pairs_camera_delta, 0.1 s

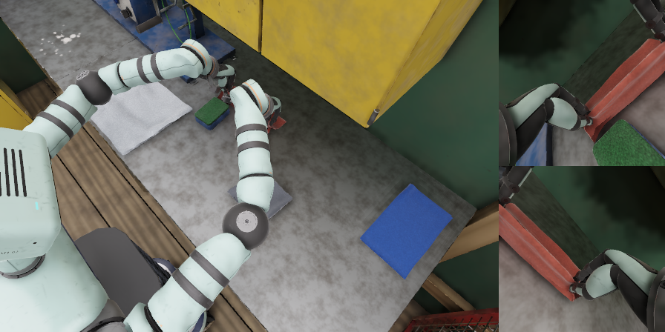R 58 -134 874, 1 49 87, 69 -63 35, 0, tips 14 28 104, 18 40 105, 3 37 105. L -67 -237 932, 1 49 87, -69 64 -35, 0, tips 12 -31 105, 18 -40 105, 3 -39 104. Camera 738, -1 -49 -87

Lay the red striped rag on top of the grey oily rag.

R: position x=+0 y=-1 z=-6 thumb thumb_x=+3 thumb_y=+33 thumb_z=-17 index index_x=-3 index_y=-22 index_z=-14 middle middle_x=+2 middle_y=-10 middle_z=-6 | L: position x=-1 y=-2 z=-6 thumb thumb_x=+5 thumb_y=-35 thumb_z=-20 index index_x=-4 index_y=+22 index_z=-13 middle middle_x=+1 middle_y=+9 middle_z=-6
